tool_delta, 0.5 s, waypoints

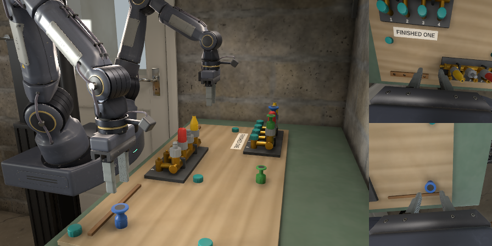R -158 322 662, 0 100 0, -32 0 -95, 46. L 94 260 1203, 0 100 0, -32 0 -95, 40. Base. Camera 447, -1 27 96, 100 3 0

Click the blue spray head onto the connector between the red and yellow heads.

R499499529500500500510 L539381520501500500500 B500500500
